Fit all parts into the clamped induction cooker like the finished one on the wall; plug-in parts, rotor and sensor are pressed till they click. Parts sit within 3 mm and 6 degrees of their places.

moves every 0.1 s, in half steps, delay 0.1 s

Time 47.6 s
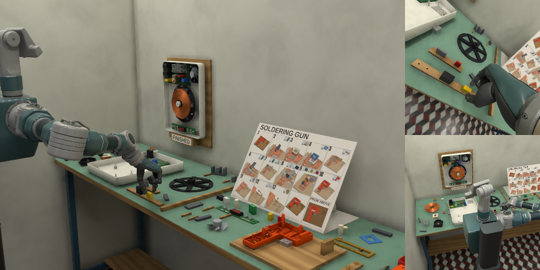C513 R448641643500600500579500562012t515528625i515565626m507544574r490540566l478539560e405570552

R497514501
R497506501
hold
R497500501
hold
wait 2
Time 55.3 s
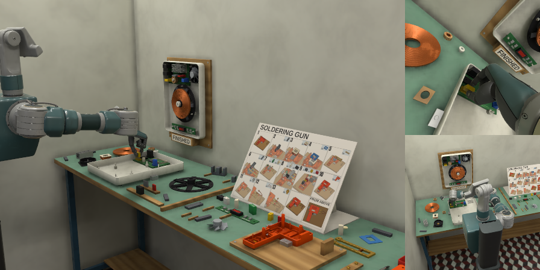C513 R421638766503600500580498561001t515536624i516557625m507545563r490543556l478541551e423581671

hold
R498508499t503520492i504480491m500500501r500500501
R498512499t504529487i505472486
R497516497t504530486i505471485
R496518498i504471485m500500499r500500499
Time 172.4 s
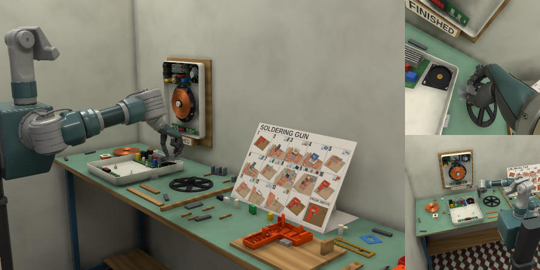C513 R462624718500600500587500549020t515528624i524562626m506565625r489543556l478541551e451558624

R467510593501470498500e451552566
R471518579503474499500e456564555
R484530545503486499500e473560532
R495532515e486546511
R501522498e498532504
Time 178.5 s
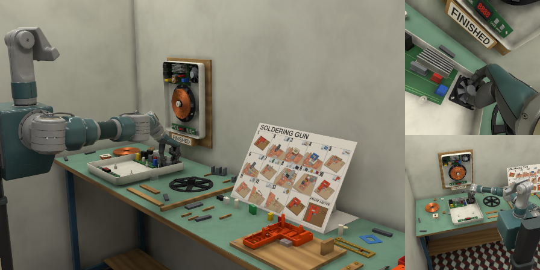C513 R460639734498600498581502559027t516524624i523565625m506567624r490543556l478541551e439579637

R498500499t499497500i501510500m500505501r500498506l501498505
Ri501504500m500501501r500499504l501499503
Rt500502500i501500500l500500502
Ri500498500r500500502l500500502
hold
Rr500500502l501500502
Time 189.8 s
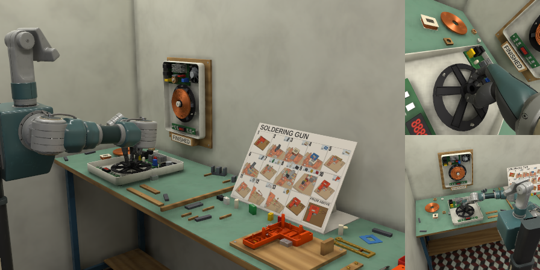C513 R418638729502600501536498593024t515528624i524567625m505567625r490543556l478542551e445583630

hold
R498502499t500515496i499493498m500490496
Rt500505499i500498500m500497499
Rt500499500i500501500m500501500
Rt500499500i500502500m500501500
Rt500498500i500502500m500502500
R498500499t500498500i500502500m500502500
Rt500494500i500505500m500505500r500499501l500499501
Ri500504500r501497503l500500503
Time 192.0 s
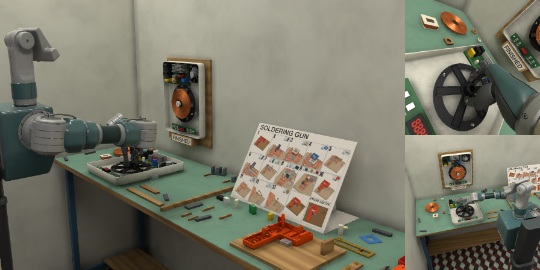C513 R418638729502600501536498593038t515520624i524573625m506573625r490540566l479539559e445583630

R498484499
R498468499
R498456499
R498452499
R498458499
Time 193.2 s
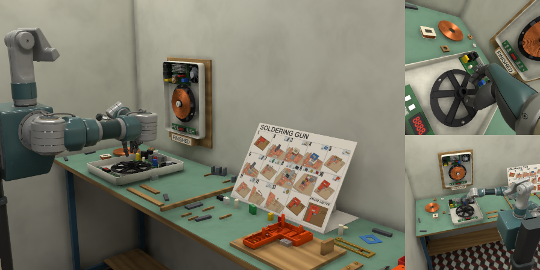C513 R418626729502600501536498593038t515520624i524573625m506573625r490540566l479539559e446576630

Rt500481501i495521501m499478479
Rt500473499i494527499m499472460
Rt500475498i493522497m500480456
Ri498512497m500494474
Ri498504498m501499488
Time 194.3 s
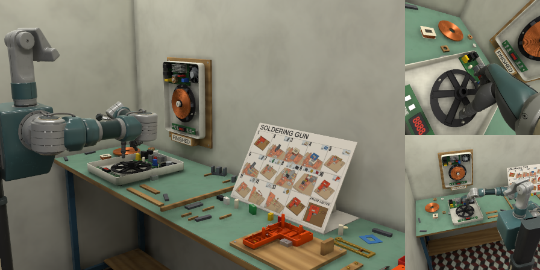C513 R418626729502600501536498593070t515488623i515602625m506544575r490540566l479539559e447576629

R515498417t500515499i500490500
R519498399t500511495
R520500391t500509489i500494491
R519500388t501511484i500489484e549508410
R519500388t501510487i501489484
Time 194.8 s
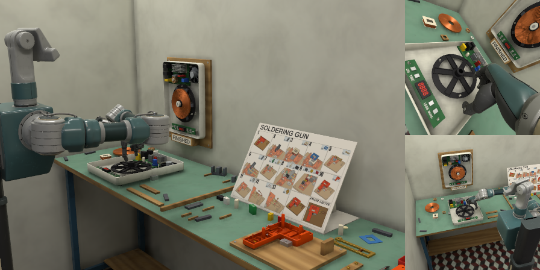C513 R423626705502600502536497593040t515509617i515586622m506544575r490540566l479539559e461577609

R519502388t501512492i501490490
R519500388t501510497i502490496
R519500390t501505499i501491499
R517500398
R515502408i500497500
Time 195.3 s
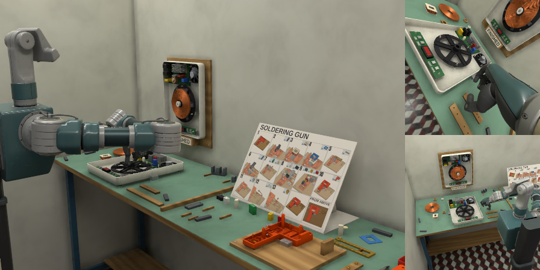C513 R429626676502600502536497593018t517523607i517569608m506544575r490540566l479539559e469577582

R511502432
R506500457t500503500
R500500480t499500500i500498500
R499500493t500504499i501495498m500500498r500501499l500500499
Rt500500499i500499500m500500499r500501500l501500500
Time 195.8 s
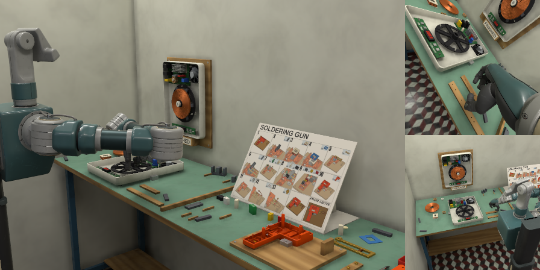C513 R431626663502600502536498593016t517524606i517566608m506544575r490540566l479539559e470577571

Rt501505498i501496498m500500498r500500499l500500499
Rt500501501i499503501m500500501r500500501l500500501
B501498500
Rt500499501r500500501 B502493500
Ri500501500 B503486500
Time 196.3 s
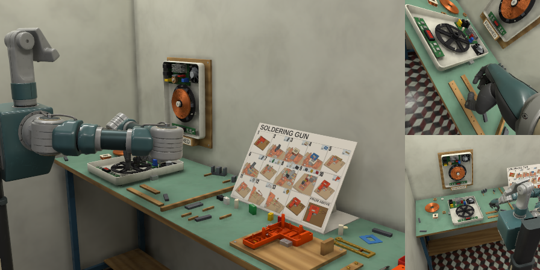C513 R432626663502600501536498593013t517527607i517567608m506544574r490540566l478539560e471577570

B504479500
B506474500
B507469500
B508465501
B509460501
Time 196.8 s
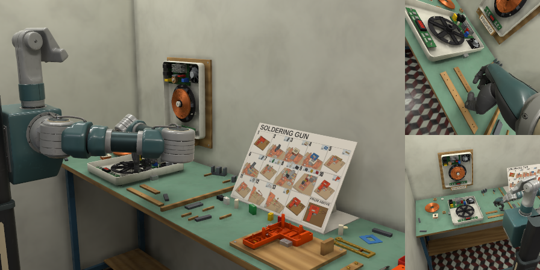C513 R443626653502600501536498593013t517527606i517567608m506544574r490540566l478539560e482577561

B511456501
B511452500
B512449500
B512446500
B513444501
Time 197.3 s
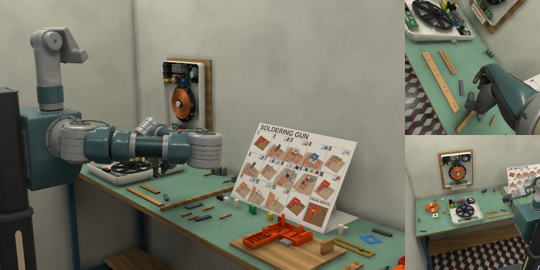C513 R464626637502600501536498593013t517527606i517567608m506544574r490540566l478539560e502577545

B513442501
B514441501
B514440501
B514440501
B514440501
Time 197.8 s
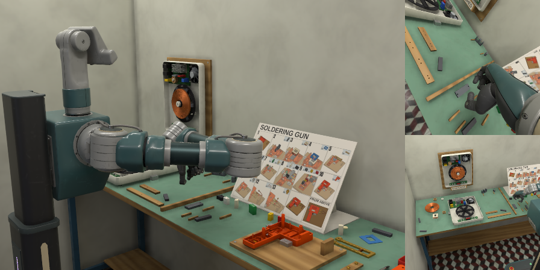C513 R489626618501600501536498593013t517527606i517567608m506544574r490540566l478539560e528577526

B514441500
B513443500
B512445501
B512448501
B512451501
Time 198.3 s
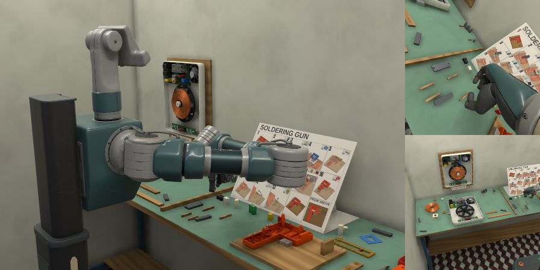C513 R512626599501600501535498594013t517527606i517567608m506544574r490540566l478539560e551577508

B511455500
B509459501
B508463500
B507468500
B507473500
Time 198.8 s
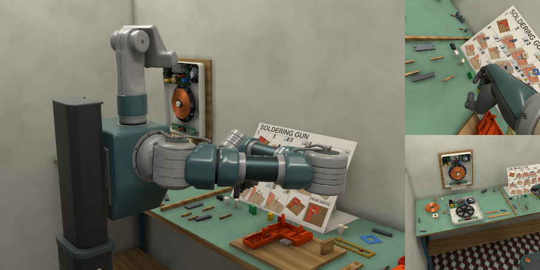C513 R529626586501600501535498594013t517527606i517567608m506544574r490540566l478539560e568577495

B505479501
B504484501
B502490500
hold
hold
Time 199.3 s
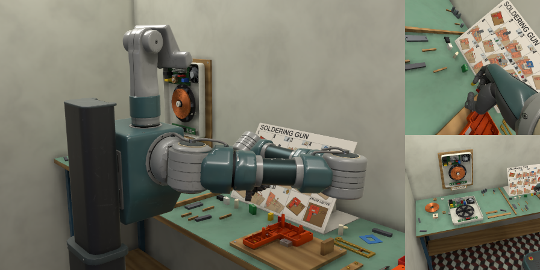C513 R535626581501600501535498594013t517527606i517567608m506544574r490540566l478539560e574577490

hold
R516500488
R539502471
R564504456500502500500
R576504448
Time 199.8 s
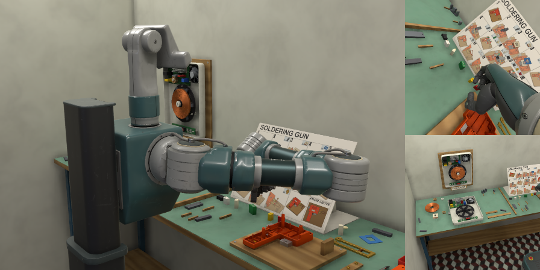C513 R542627576501600501535498593013t517527606i517567608m506544574r490540566l478539560e574576480

R584504444500502500500
R585506442
R587506443499502502500
R586504444
R586504444498502499500
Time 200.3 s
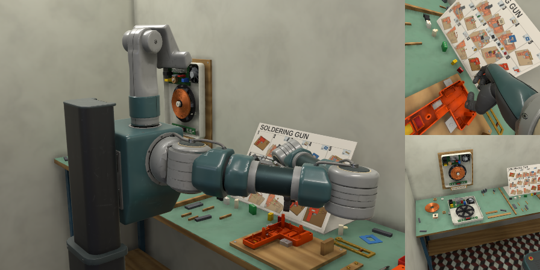C513 R565628562500600501537499593013t517527606i517567608m506544574r490540566l478539560e568575456

R587504447498504499500
R592504456500508500500
R597502469500510500500
R601502486498514499500e504496506
R601502499498520499500e513492521
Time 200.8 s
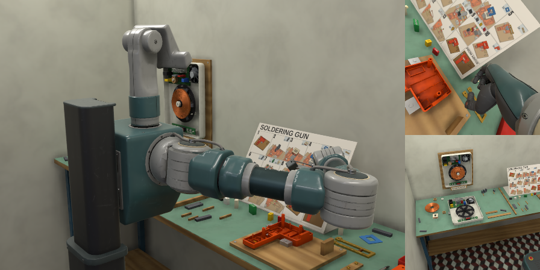C513 R591629552500600500544500590013t517527606i517567608m506544574r490540566l478539560e564574449

R603500511501522498500
R600498516501524498500
R599500518500524500500
R601500519500524500500
R601504519501524498500
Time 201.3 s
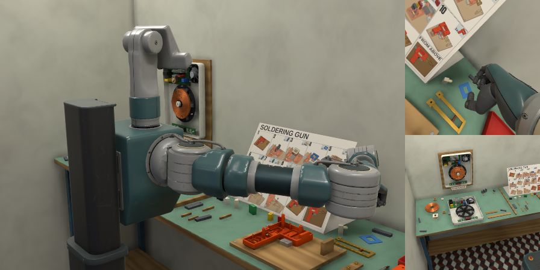C513 R618630556499600500561500579013t517527606i517567608m506544574r490540566l478539560e570574461

R597508519499524497500
R579524515499520497500
R556540512499516497500
R526544505
R505534502
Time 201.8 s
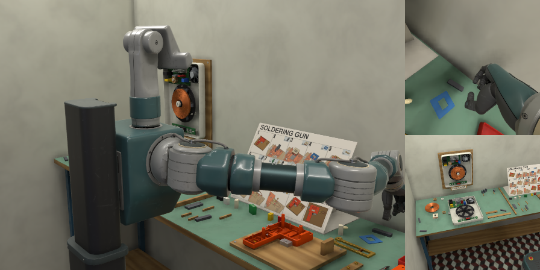C513 R637637559500600499573501569013t517527606i517567608m506544574r490540566l478539560e573578474

R497516501
hold
R496500500500500500500
hold
hold
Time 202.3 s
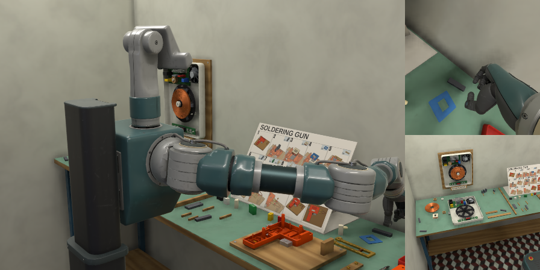C513 R637640559500600500573500569013t517527606i517567608m506544574r490540566l478539560e573579475

hold
R490514513
R482532525
R480548530500502500500
R481550527
R486542516
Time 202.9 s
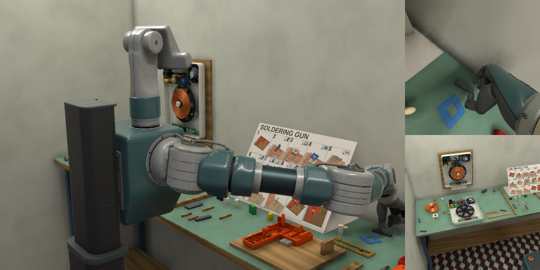C513 R633649565500600500573500568013t517527606i517567608m506544574r490540566l478539560e573582479

R493526506
R496510498
R496506498
Ri500500501
hold
Rt500502501i500498501
R496504498t500505501i500496501
hold
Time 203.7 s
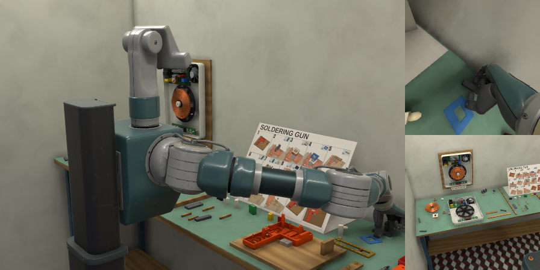C513 R633651565500600500573500568013t517527606i517567607m506544574r490540566l478539560e573584480

R496504498i500495500
R496502498i500495500
Ri500495500
Rt500502500i500495500
Rt500503500i500495500
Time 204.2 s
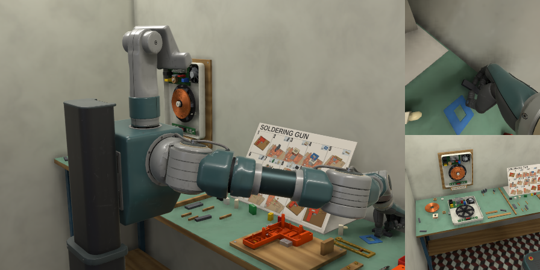C513 R633651565500600500573500568006t517531607i518560608m506544574r490540566l478539560e573584480

Rt500500499i500499500
Rt501502498i501498498m500500499r500500499l501500499
Rt501505497i501496497m500500497r500500497l501500497
Rt501506497i501494497
R496498498m500500497r500500497l501500497
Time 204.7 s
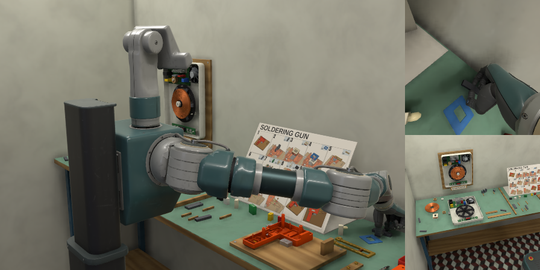C513 R633651565500600500573500568004t518533606i519559607m507544572r490540564l479539558e573584480

R496484498t500506498i501493498m500500497r500500497l501500497
R496464498m500500497r500500497
R496430498i501493497m500500497r500500497l500500498
R490406498500502500500m500500497r500500497l500500498
R472398494500510500500e500454476
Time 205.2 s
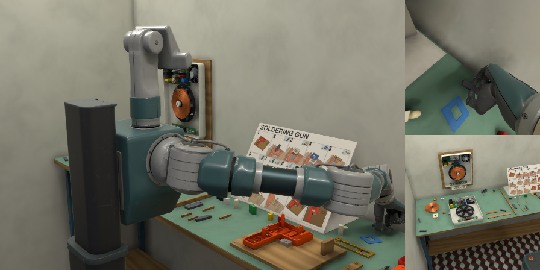C513 R633642565500600500574500568003t517533606i518559608m507544568r490540560l479539554e573579477

R446408489502520501500m500500497r500501497l500501498
R420434482502530501500
R407460478502536501500
R401478477503538503500m500501498r499501499l500501499
R398484478503540503500
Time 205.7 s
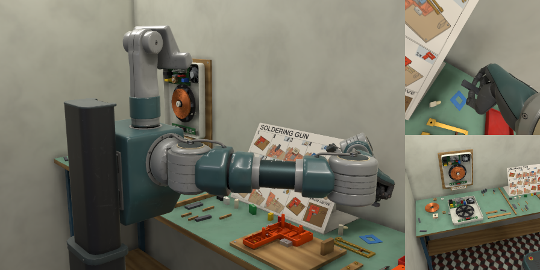C513 R616624561500600502587499549003t517533606i518559608m507544564r490541557l479540552e571571466

R398486478501540503500
R398486478502540501500r500502499l500501499
R399490485503540503500
R401492495503540503500
R404500514501538503500
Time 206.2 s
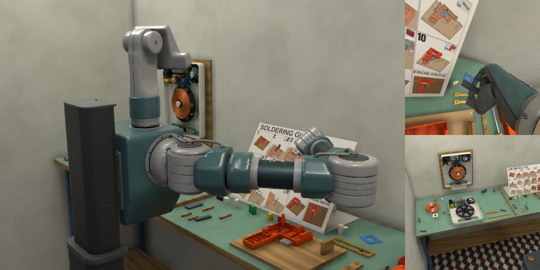C513 R590621555500600505599499515004t517533606i518559608m507545563r490543556l478542551e572571467

R405506532501538503500
R407514550501540503500e517502613
R410518563502540501500
R417520568502536501500
R426518563502532501500
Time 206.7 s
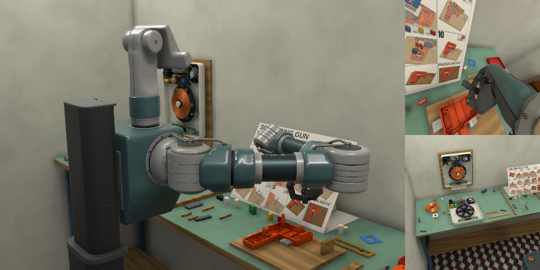C513 R567623566502600507598499480004t517533606i518559608m507545563r490543556l478542550e574573496

R444512547502526501500
R463508529500518500500
R481504513
hold
Re493394506
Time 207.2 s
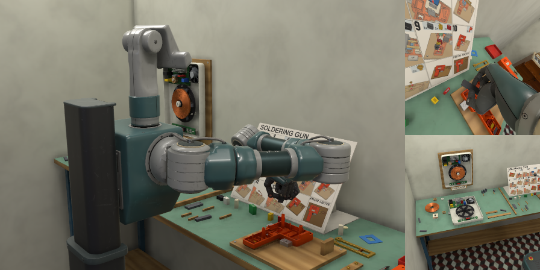C513 R557626575503600507593499464004t517533606i518559608m507545563r490543556l478542550e572574510

hold
hold
hold
hold
hold
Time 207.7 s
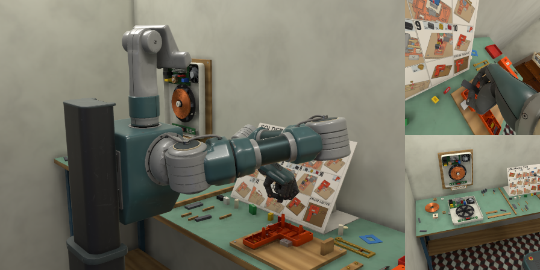C513 R557626575503600507593500464004t517533606i518559608m507545563r490543556l478542550e571561511

hold
B500504500
B500511500
B500518500
B500524500
B500530500
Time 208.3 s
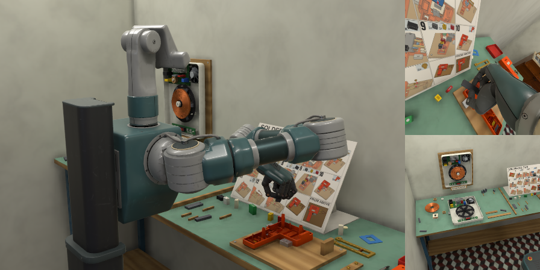C513 R554626579503600507593500464004t517533606i518559608m507545563r490543556l478542550e567561516

B500535500
B501540500
B501544499
B500549499
B500554500
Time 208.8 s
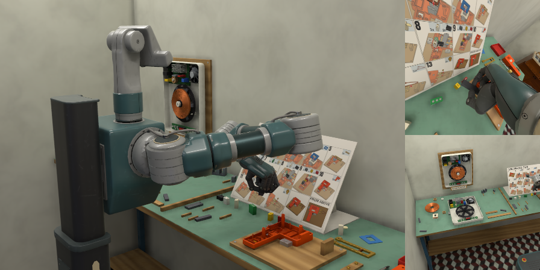C513 R542626594503600507593500464004t517533606i518559608m507545563r490543556l478542550e554561532

Ri502493495 B500559500
B501562500
B500565499
B500568499
B500571499
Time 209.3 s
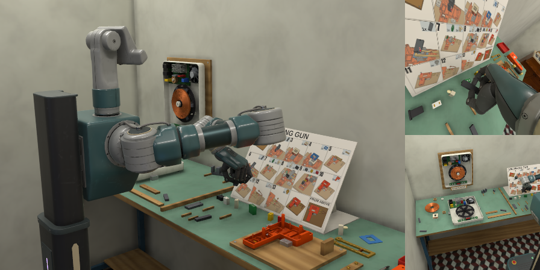C513 R522626619503600507593500464004t517533606i519559607m507545563r490543556l478542550e533561558

B501573500
B501575500
B501576500
B500576499
B500576499
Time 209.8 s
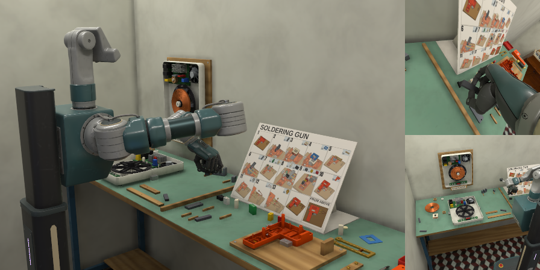C513 R498626650503600507593500464004t517533606i519559607m507545563r490543556l478542550e509561589

B500577499
B500576500
B500575500
B501573500
B501571499
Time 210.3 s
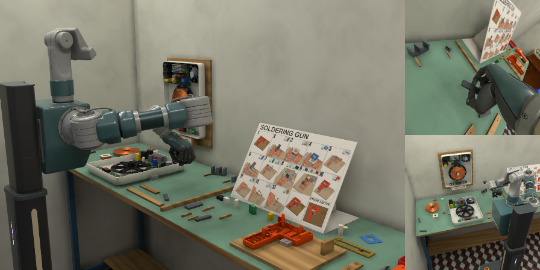C513 R473625681503600507593500463004t517533606i519559607m507545563r490543556l478542550e484561619

B501568499
B500565499
B500562500
B500559500
B500555500
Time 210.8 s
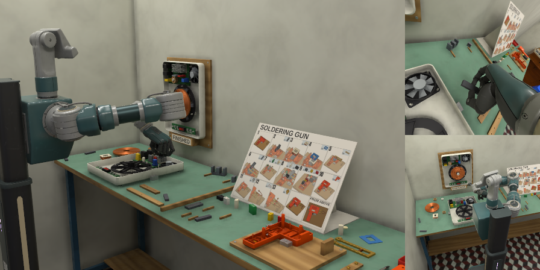C513 R452625708503600507593500463004t517533606i519559607m507545563r490543556l478542550e463561646

B500550499
B500545499
B501539499
B501534500
B500529500
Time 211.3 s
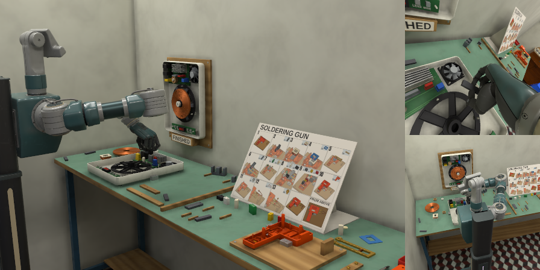C513 R437625727503600507593500463004t517533606i519559607m507545563r490543556l478542550e450561663

B500524500
B500518500
B500512500
hold
hold
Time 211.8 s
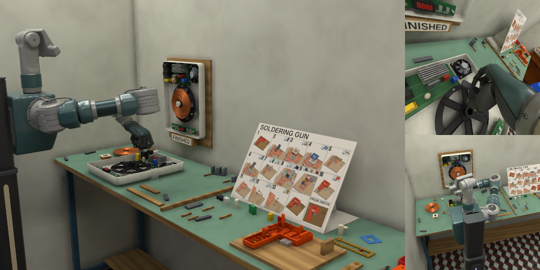C513 R431626735503600507593500463004t517533606i519559607m507545563r490543556l478542550e444561670

hold
hold
hold
Rt501505497i500493496
hold
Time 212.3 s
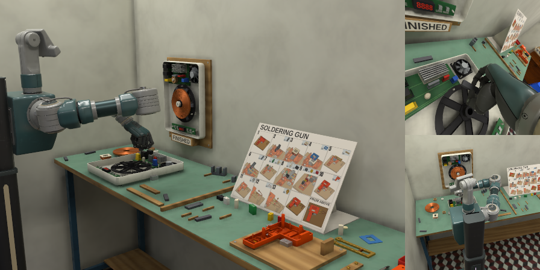C513 R431626734503600507593500463004t517533606i519559607m507545563r490543556l478542550e444561670

hold
R488516508e494494517
R477536518e488490536
R466552526e483490552
R464558527e482502555
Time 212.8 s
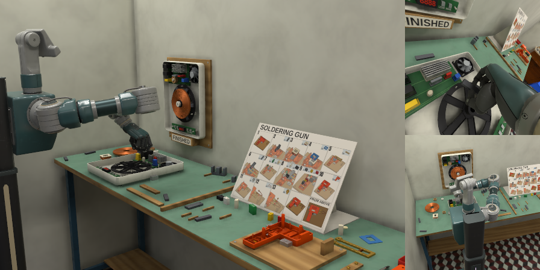C513 R428631737503600507593500463004t518533606i518559607m507545563r490543556l478542550e442559677

R470548522
R480532515
R489514506
hold
hold
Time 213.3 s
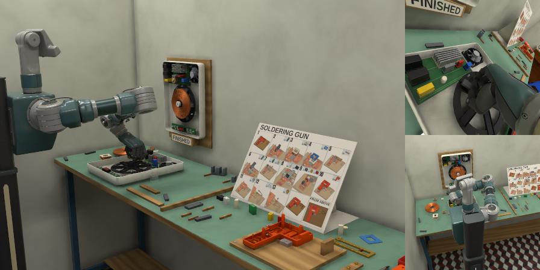C513 R423640741503600507593500463004t518533606i518559607m507545563r490543556l478542550e440562683

hold
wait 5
R498504499500494500500
R498508499499488502500
R498514499498488504500
R497516501
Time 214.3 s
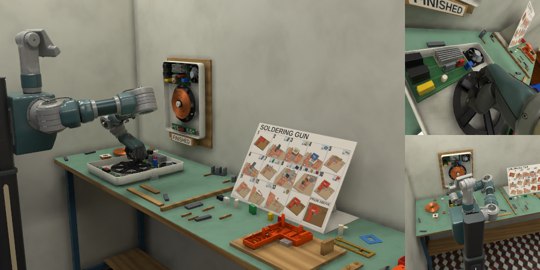C513 R423641741502600507595500468004t518533606i518559607m507545563r490543556l478542550e440563682

R497512501
R497506501
R496502498
R495502496497500501500
R495502496495500502500
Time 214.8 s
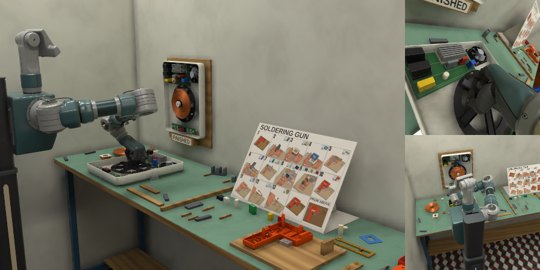C513 R423643740501600507595501469004t518533606i518559607m507545563r490543556l478542550e440564682

R496502498492500503500
hold
hold
Rt499504499i501494498
Rt500501499i501498499
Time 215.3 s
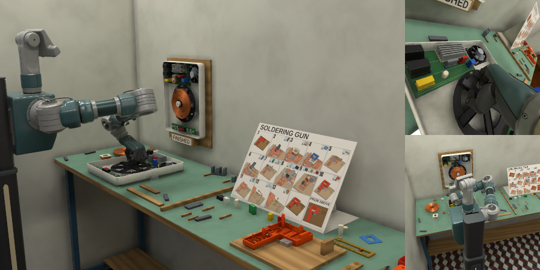C513 R423643740499600503595501469004t519533606i518559607m507545563r490543556l478542550e440563683

Rt500499500i500501500
Rt500498500
Rt500497500i499502500
Rt500497500i499503500
Rt500495501i499507500m500500502r500499501l500499501
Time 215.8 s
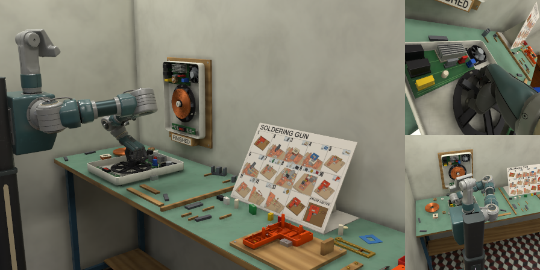C513 R423643740499600503595502469007t519531606i518560607m507545563r490543556l478542550e440564683

Rt499495501i499508501m500499506r500499502l501497503
Rt499497500r500498506l500499504
Rt499500500i500501501m500500506r500499504l501498504
Rm500500506r500497504l500499505
Rr500499505
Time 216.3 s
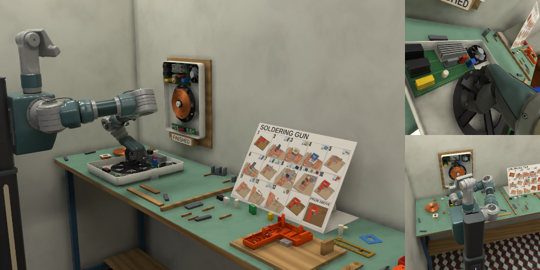C513 R423643740499600503595502469014t518527606i517567608m507544570r490541561l478539555e440564683

R497496501l500500503
Rr500501503l501500502
hold
Rr500500501
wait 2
R498474499
